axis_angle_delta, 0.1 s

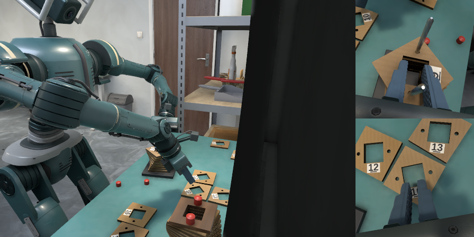R 514 18 841, 38 34 -86, 67 -74 1, 10. L 361 135 878, 13 -71 -69, -98 -17 0, 22. Base. Camera 720 -672 1281, -32 89 -31, 94 34 1

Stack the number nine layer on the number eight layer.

right position: 0.0 0.0 0.0; rotation: 0.06 -0.86 0.50 0.1
left position: 0.0 0.0 0.0; rotation: 0.83 -0.45 0.31 0.1; gripper: 2.6
base: 0.0 0.0 0.0
